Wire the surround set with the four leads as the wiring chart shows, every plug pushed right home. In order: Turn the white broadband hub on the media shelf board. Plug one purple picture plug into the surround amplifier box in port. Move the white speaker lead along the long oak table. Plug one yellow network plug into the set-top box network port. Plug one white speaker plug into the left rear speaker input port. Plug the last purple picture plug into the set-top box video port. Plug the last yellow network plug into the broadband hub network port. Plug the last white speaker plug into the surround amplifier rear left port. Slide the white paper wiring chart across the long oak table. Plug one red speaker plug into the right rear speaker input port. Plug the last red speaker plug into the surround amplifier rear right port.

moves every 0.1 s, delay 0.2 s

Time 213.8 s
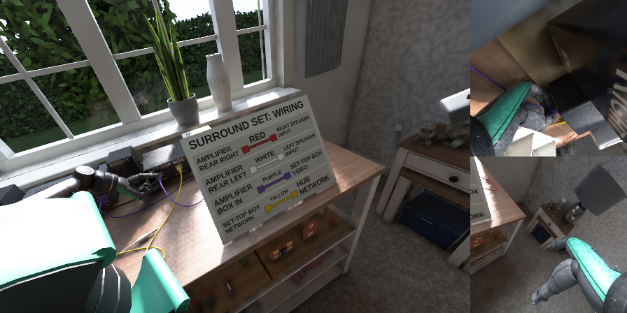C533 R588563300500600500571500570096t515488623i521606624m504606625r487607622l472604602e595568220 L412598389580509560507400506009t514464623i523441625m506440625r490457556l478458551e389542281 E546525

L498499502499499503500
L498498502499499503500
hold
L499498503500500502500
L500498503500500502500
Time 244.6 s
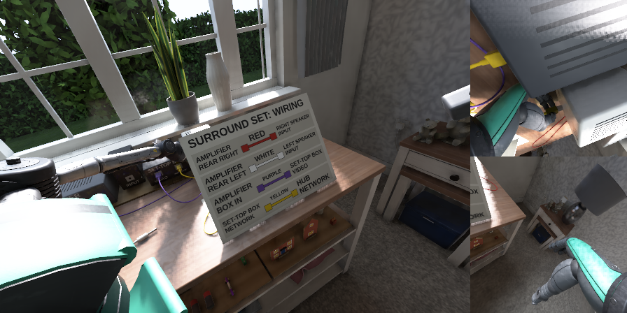C533 R588562300500600500571500570096t515488623i521606624m504606625r487607622l472604602e595567221 L460597421566510574507400506009t515464624i523440625m506440624r490457556l478458551e404537312 E546525

L501499497
L501500497
L501500498t502490497i499505499m500504499
hold
L500499501
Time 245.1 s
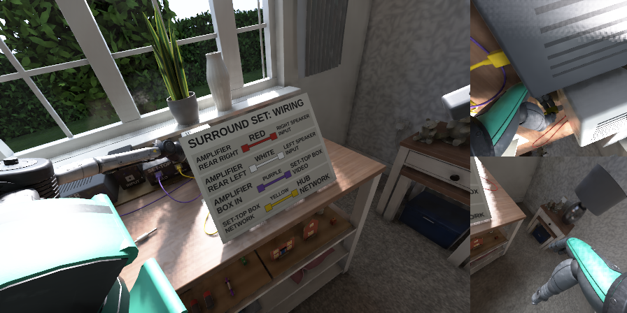C533 R588562300500600500571500570096t515488623i521606624m504606625r487607622l472604602e595567220 L460597420566509575507400506009t516464624i523440625m506440624r490457556l478458551e403537312 E546525

Lt501490497i499506498m499505498
L499499502
L499499502
L499500502
L499500502
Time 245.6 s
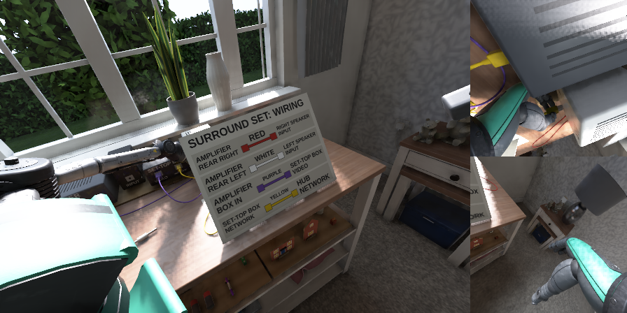C533 R588562300500600500571500570096t515488623i521606624m504606625r487607622l472604602e595567220 L460597421566509575507400506009t516464624i523440625m506440625r490457556l478458551e404537312 E546525

Lt502488496i499506498m500505497
Lt502486495i499507498m500506497
Lt503485495m500507497
Li499508497
L500499499
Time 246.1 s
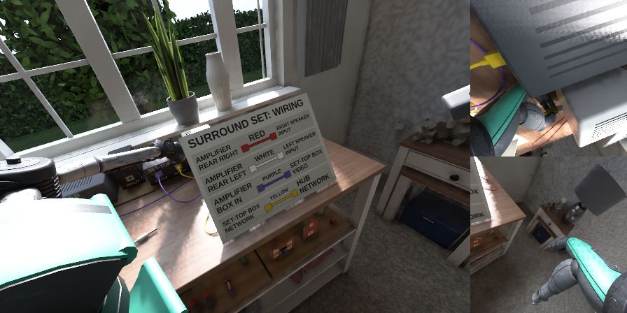C533 R588562300500600500571500570096t515488623i521606624m504606625r487607622l472604602e595567221 L460597421566509574507400506009t515464624i523440625m506440624r490457556l478458551e404537313 E546525

L501499498
L502500498
L503501499t501490496i499505498m500504498
L503501500t501490497
L502500501
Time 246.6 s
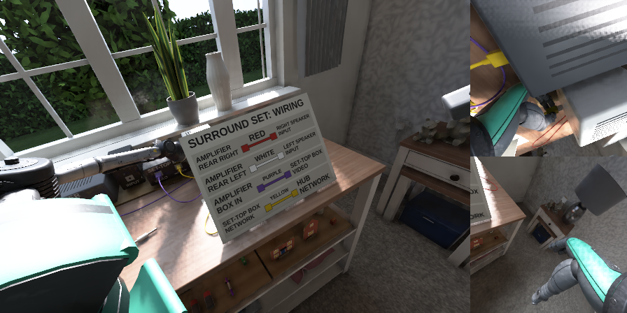C533 R588562300500600500571500570096t515488623i521606624m504606625r487607622l472604602e595567220 L461597420566509575507400506009t516464624i523440625m506440624r490457556l478458551e404536312 E546525

L500500502
L499500502
L499499502
L499499503
hold
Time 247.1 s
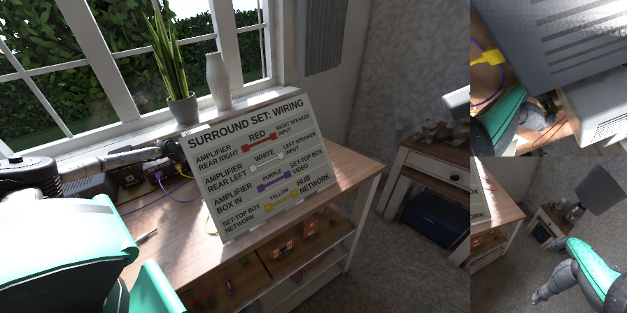C533 R588562300500600500571500570096t515488623i521606624m504606625r487607622l472604602e595567220 L461597421566509574507400506009t516464624i523439625m507440624r490457556l478458551e404537313 E546525

hold
L499499500501500500500
hold
hold
L499500501t501487495i499507498m499505498r500500501
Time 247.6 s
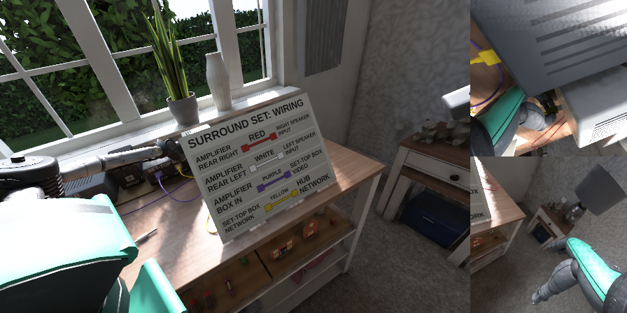C533 R588562300500600500571500570096t515488623i521606624m504606625r487607622l472604602e595567220 L461597422566509574507400506009t516464624i523439625m507440624r490457556l478458551e405537313 E546525

L498500503t502479491i499511496m499509496
L498500504t503471486i498516494m499513494
L498500505t505468484i498518493m499516493
L498499505t505466481i497520492m499517491r500500499
L497499504
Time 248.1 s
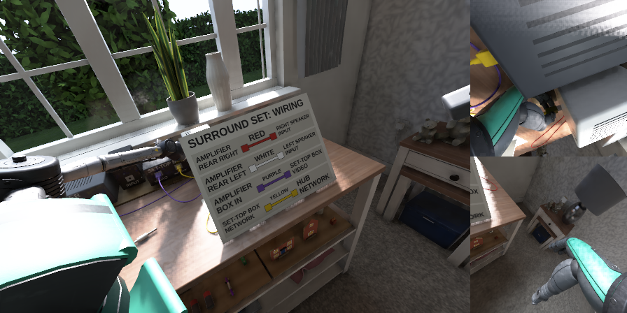C533 R588562300500600500571500570096t515488623i521606624m504606625r487607622l472604602e595567221 L461597423566509574507400506008t515463623i523439625m506440624r490457556l478458551e405537314 E546525

L498498504
L498498503
L498498503
L497499503
L497499503
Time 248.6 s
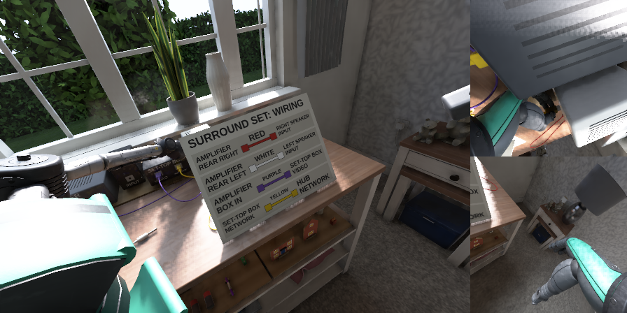C533 R588562300500600500571500570096t515488623i521606624m504606625r487607622l472604602e595567220 L460597424566509574507400506007t515462623i521439625m506440624r490457556l478458551e406537315 E546525

L497499503
hold
L498499503
L499499503
hold
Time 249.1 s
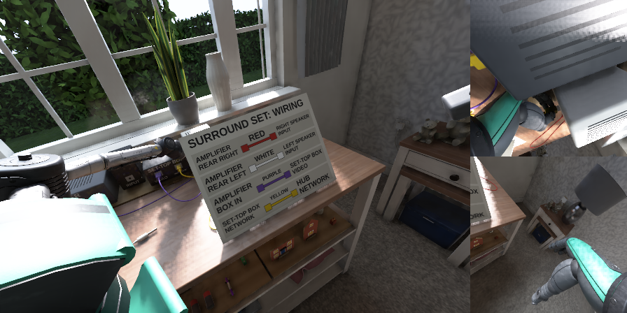C533 R588562300500600500571500570096t515488623i521606624m504606625r487607622l472604602e595567221 L459597425566509574507400506007t515462623i521439625m506440624r490457556l478458551e406537315 E546525

hold
L499500503500496500500
L499500503500493500500
L499500503500492500500
L499499504501493500500
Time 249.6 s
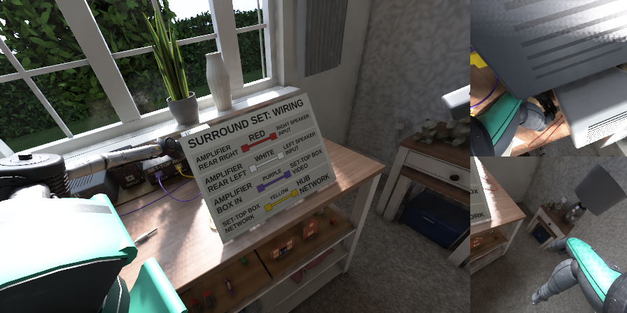C533 R588562300500600500571500570096t515488623i521606624m504606625r487607622l472604602e595567221 L460597425563509577507400506007t515462623i521439625m506440624r490457556l478458551e406537315 E546525

L498499505
L497499506
L497498506
L497497506500499500500t505467482m499517492
L497497506
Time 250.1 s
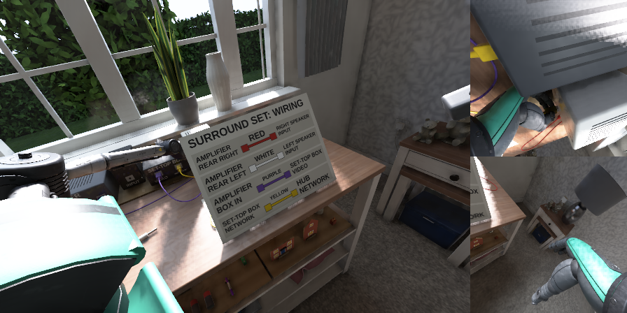C533 R588562300500600500571500570096t515488623i521606624m504606625r487607622l472604602e595567221 L459597426559509580507400506007t514462623i521439625m506440624r490457556l478458551e406536316 E546525

L496498506
hold
L497499506
hold
hold
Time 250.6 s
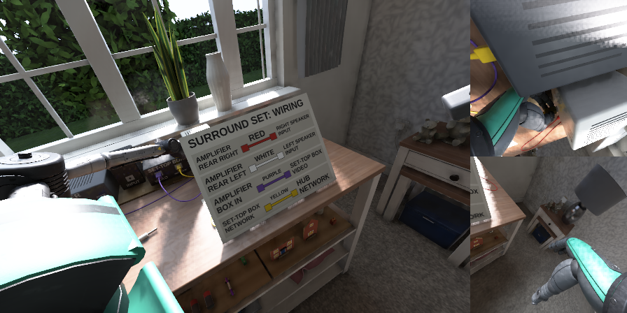C533 R588562300500600501571500570096t515488623i521606624m504606625r487607622l472604602e595567221 L459597426559510580507400507007t513462623i521439625m503440624r490457556l478458551e406536316 E546525

L499499505
hold
hold
L498499505
L498500506
L498499506
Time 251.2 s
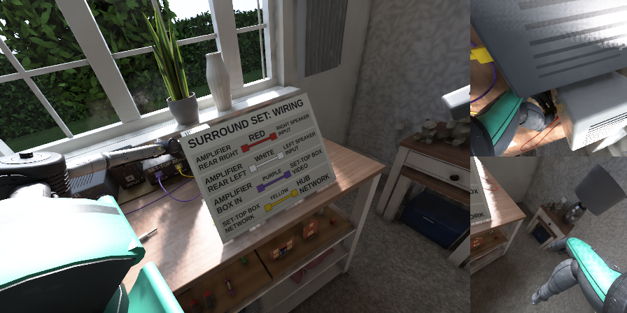C533 R588562300500600500571500570096t515488623i521606624m504606625r487607622l472604602e595567221 L459597427559510580507400507007t513462623i521439625m503440624r490457556l478458551e406536316 E546525

L498498506
hold
Lt506468483i499521491m502518491
L498498506
hold
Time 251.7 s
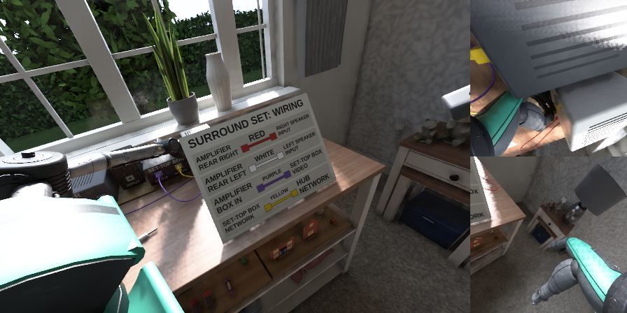C533 R588562300500600501571500570096t515488623i521606624m504606625r487607622l472604602e595567221 L458597427559510580507400507007t513462623i521439625m503439624r490457556l478458551e407536316 E546525

L497498506
hold
hold
hold
hold
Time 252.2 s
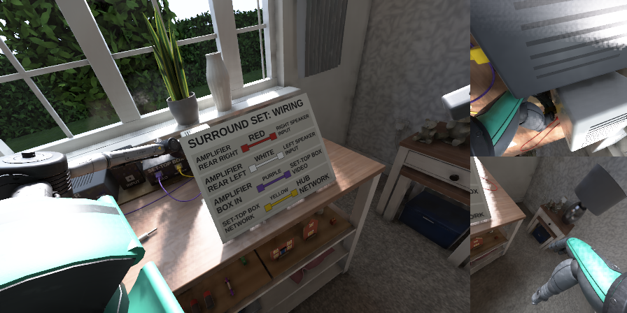C533 R588562300500600501571500570096t515488623i521606624m504606625r487607622l472604602e594567221 L458597427559510580507400507007t513462623i520439625m508439624r490457556l478458551e407536316 E546525

L498498505
L499499503
L500500500
L501500498t507468483
L501500498
L501499498t505475488i500516493m497514493
L501499498499500502500t501491497i500505498m499505498
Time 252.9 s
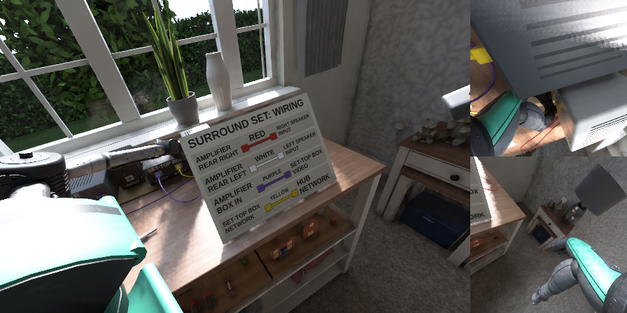C533 R588562300500600500571500570096t515488623i521606624m504606625r487607622l472604602e595567220 L459597426558509581507400507007t514462623i521439625m508439625r490457556l478458551e406536315 E546525

L500498499498500504500t499500500i499500500m501500500
L500498499497500505500t499501500i499499500m501499500
L500498498497500505500t499501500i499499500m500499500
L499498492t499502500i499498500m500498500
L498497486t499503499i499497499m500497499
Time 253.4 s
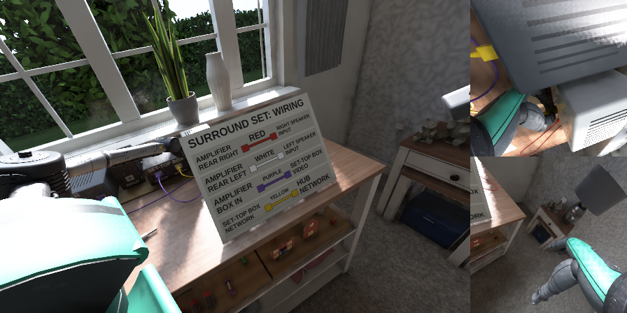C533 R588562300500600500571500570096t515488623i521606624m504606625r487607622l472604602e595567220 L459597426557515580512401510012t514464623i521437625m508437625r490457556l478458551e407536316 E546525

L499493480i499498499m500498499e485500484
L503488477t500504500i501500500m500499500r500501504l500500502e485502482
L505488478t501504502m499500501l500501503e488499484
L505491483500500501500r500502507l501503504e492497489
L504494491t501502501i502500500m499500500r500500504l501502505e496499494
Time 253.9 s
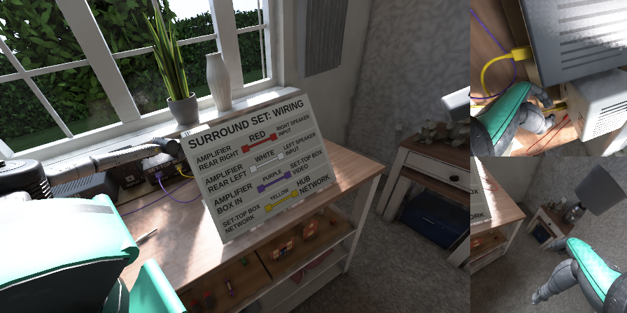C533 R588563300500600500571500570096t515488623i521606624m504606625r487607622l472604602e595567220 L460593416557516580514401510019t514469623i522435625m508435625r490458559l478459553e401536308 E546525

Lr500500503l500500503
Lr500500502l500500503
hold
R501499499 L500499499r500501502
R505497495e506494492 L500494495500502501500l500500501
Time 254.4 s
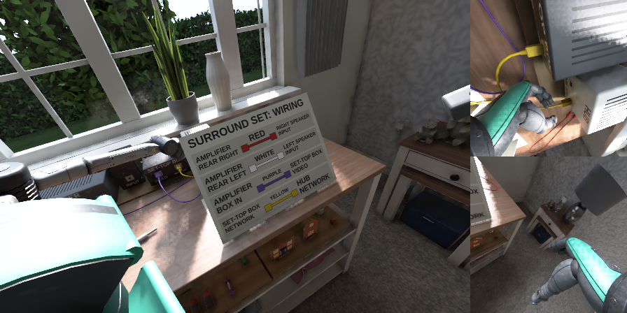C533 R588562300500600500571500570096t515488623i521606624m504606625r487607622l472604602e595567220 L461592413557517580514402511021t515471624i523435625m507435625r490459564l478461558e399535306 E546525

R512495489e514488484 L499487490499504503500
R523490480e523480472 L497477482498507506500
R531488473e527475462 L496471476498510509500
R537484469e526469454 L493471473498513511500
R538483467e521469451 L489477472497514511500
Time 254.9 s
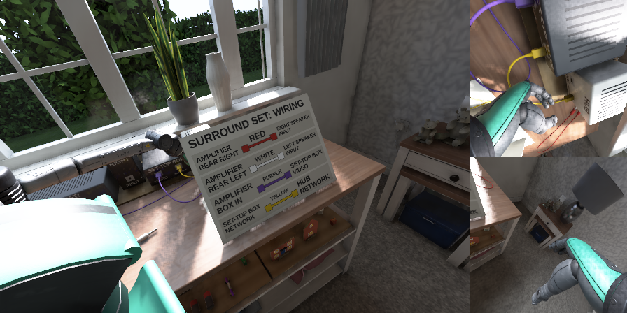C533 R595560294500600500571500570096t515488623i521606624m504606625r487607622l472604602e600563214 L460585408562522576521403511021t515471624i523435625m507435625r490460566l478461559e397535303 E546525

R539483466e514478455 L485484472496514511500
R539483466e507488462 L484488473496514512500
R539484467e503492467 L484490474497514512500
R539484468 L483490474497514512500e494499484
R537485468 L483491473497514512500
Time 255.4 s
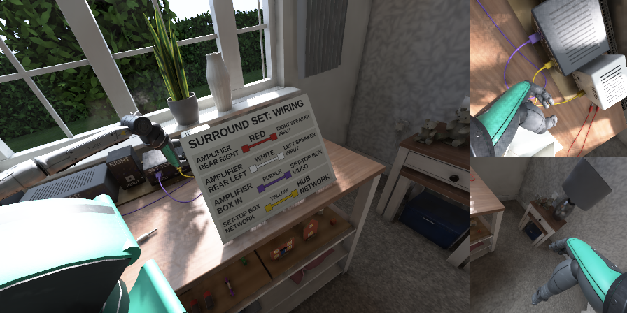C533 R615551277500600500571500571096t515488623i521606624m504606625r487607622l472604602e610551191 L454576393572540558544410508021t515471624i523435625m507435625r490460566l478461559e392533293 E546525

R534485470 L484490473497514512500
R526489477 L486493475496514512500
R517493485 L488497477496514512500
R508496493 L490501480497514511500
L492503482497514511500e499498495
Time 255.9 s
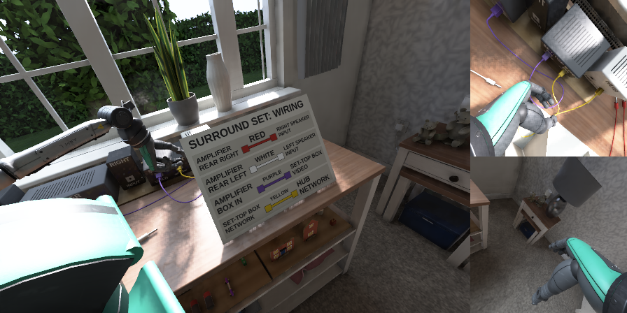C533 R632545262500600500571500571096t515488623i521606624m504606625r487607622l472604602e610547177 L446573379573558537563422498021t515471624i523435625m507435625r490460566l478461559e389531285 E546525

L493505483496514512500
L494505483496514512500
L495505482497514512500
R500500500 L494505482497514512500
L494506483497514512500
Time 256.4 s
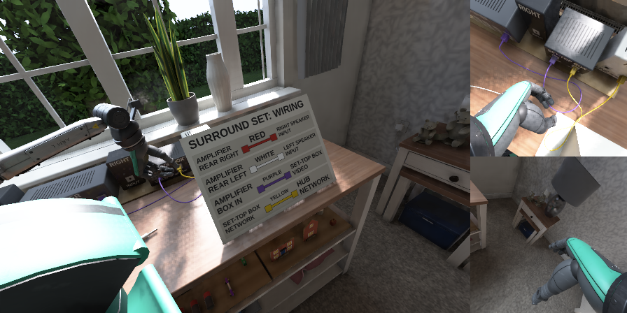C533 R633544261500600500571500571096t515488623i521606624m504606625r487607622l472604602e610546176 L441576368565574515576437484021t515471624i523435625m507435625r490460566l478461559e389529281 E546525

L495506483497513512500
L495505484497513511500e500497496
L495505484497512510500
L496504488498509508500
L498502492498506506500
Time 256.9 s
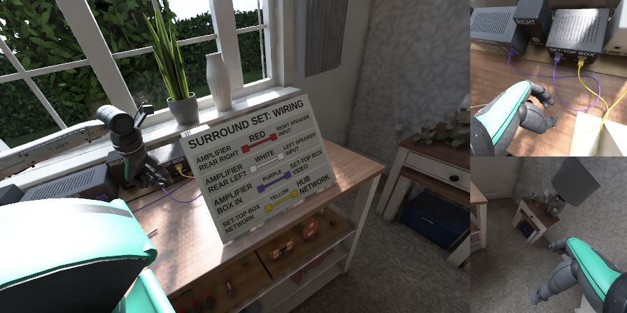C533 R633544261500600500571500571096t515488623i521606624m504606625r487607622l472604602e610546176 L438579358549587497582453467021t515471624i523435625m507435625r490460566l478461559e389525279 E546525

L499501496
hold
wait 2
L501500500500501500500
L504500501 B499500502
L506500503500501500500 B498500504
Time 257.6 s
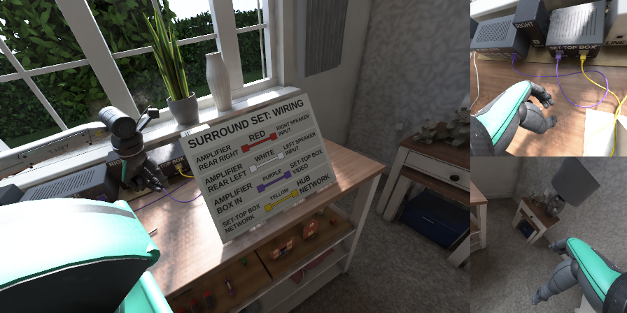C533 R633544261500600500571500571096t515488623i521606624m504606625r487607622l472604602e610546176 L436580355542590492582458462021t515471624i523435625m507435625r490460566l478461559e389524278 E546525

L508500504500501500500 B498501506
L511500504500502500500 B497501508
L515500506500502500500 B495501511
L517500507500502500500 B494501513
L520499507501503499500 B494502514
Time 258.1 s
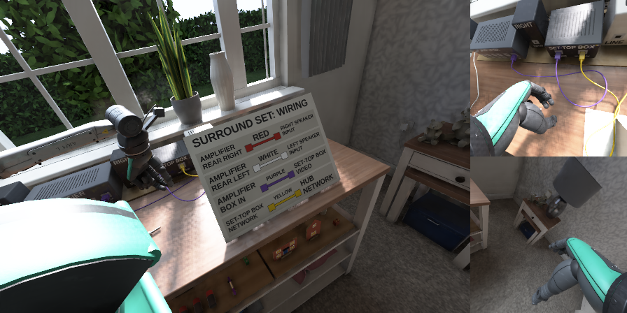C533 R633544261500600500571500571096t515488623i521606624m504606625r487607622l472604602e610546176 L441581356542590490581458460021t515471624i523435625m507435625r490460566l478461559e389524282 E546525

L522500508500503499500e506506521 B493502516
L525500509500504500500 B493502518
L527500510500504500500 B492501519
L529500509500504500500 B491502520
L531499509500504500500 B490502521
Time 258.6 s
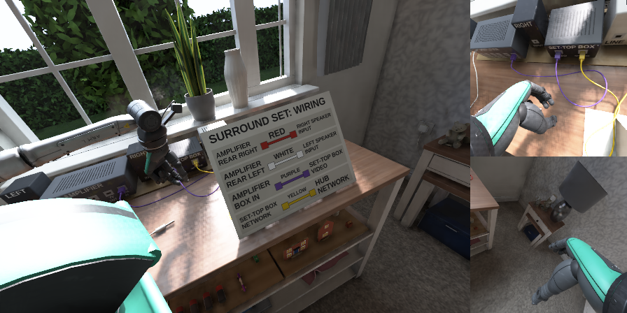C533 R633544261500600500571500571096t515488623i521606624m504606625r487607622l472604602e610546176 L451581360542590488579458456021t515471624i523435625m507435625r490460566l478461559e392526292 E546525

L531499509501504500500 B491502523
L533501509500505500500 B490502524
L535500509500505500500 B490503524
L536500508500505499500 B489502524
L535500507501505499500 B489502524
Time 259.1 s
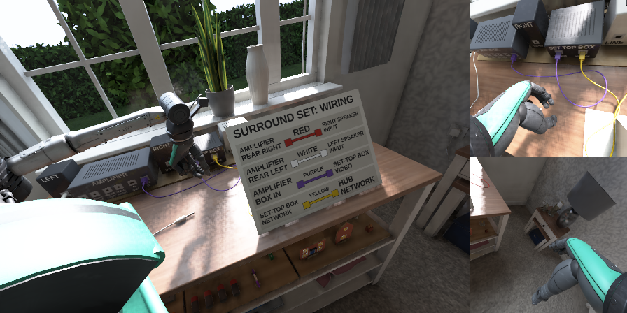C533 R633544261500600500571500571096t515488623i521606624m504606625r487607622l472604602e609546177 L470581366540590484575458449021t515471624i523435625m507435625r490460566l478461559e401529309 E546525

L535500506500505500500 B489502524
L535499506500504500500 B490503524
L535500506500504500500 B490502524
L535501505500505499500 B490502524
L533500503501505499500 B490502523
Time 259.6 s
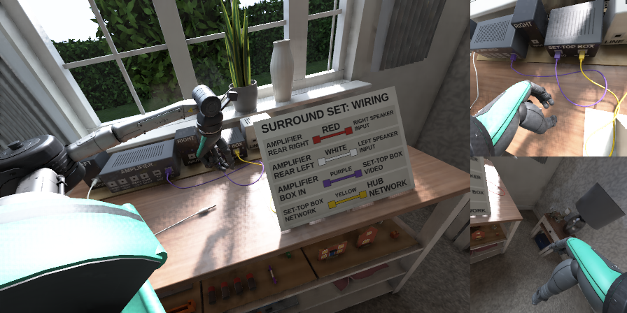C533 R633544261500600500571500571096t515488623i521606624m504606625r487607622l472604602e610546176 L487581369539590481571458443021t515471624i523435625m507435625r490460566l478461559e412533321 E546525

L531499502501504500500 B491502522
L530499503500504500500 B491502520
L529500503500504500500e522502512 B492502519
L526500501500503500500e520501510 B493502518
L523499501500503499500 B493502516
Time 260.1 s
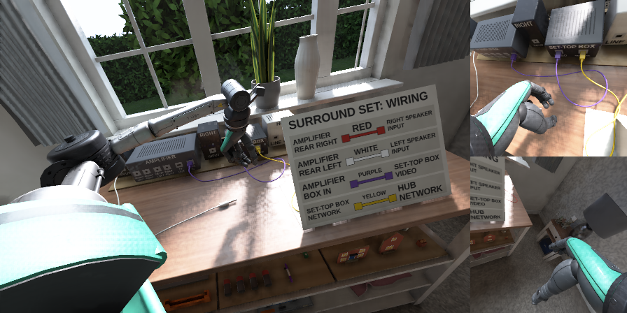C533 R633544261500600500571500571096t515488623i521606624m504606625r487607622l472604602e610546177 L505581371537590478565458437021t515471624i523435625m507435625r490460566l478461559e427537331 E546525

L521500501500503499500 B494502514
L518500500501502500500 B495501512
L515500500501502500500 B495501511
L512500500 B496501508
L508499500500501500500 B498501506
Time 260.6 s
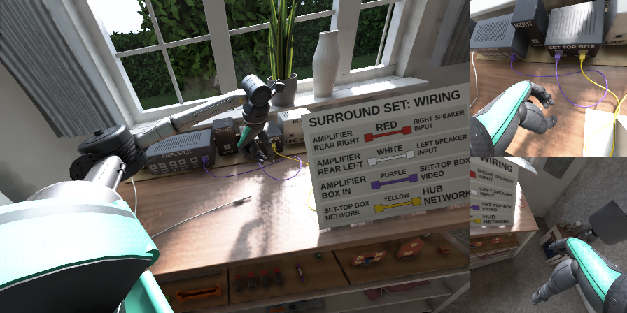C533 R633544261500600500571500571096t515488623i521606624m504606625r487607622l472604602e610546176 L517581371536590476562458434021t515471624i523435625m507435625r490460566l478461559e436538334 E546525

L506500500 B498500504
L504500500
L503499498 B500500501
L505499498500501500500 B500501503
L508501498 B499502505
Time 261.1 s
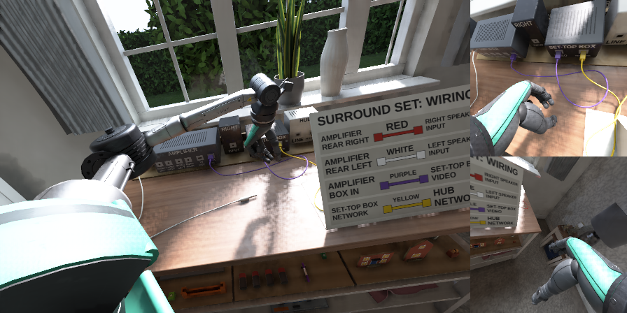C533 R633544261500600500571500571096t515488623i521606624m504606625r487607622l472604602e610546176 L520580371536590476561458433021t515471624i523435625m507435625r490460566l478461559e439538336 E546525

L510500497500502500500 B499503507
L513499496500502499500 B499504509
L517500495500502499500 B499505511
L520500493500503500500 B498506513
L522500492500503500500 B498507515
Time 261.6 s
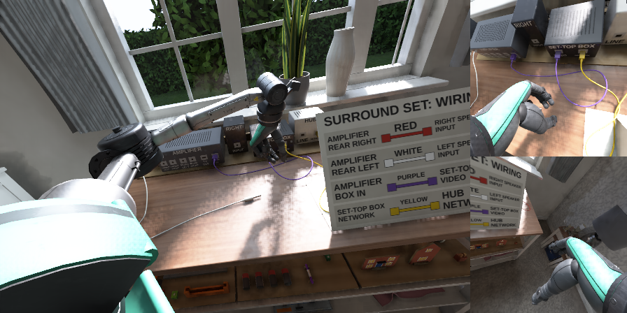C533 R633544261500600500571500571096t515488623i521606624m504606625r487607622l472604602e610546176 L525580370535590475559458431021t515471624i523435625m507435625r490460566l478461559e443539337 E546525

L524500491500503500500 B498507516
L527500491500504500500 B497508518
L529500489500504500500 B497509520
L530499487500504500500 B497509521
L531499487500504499500 B497509522
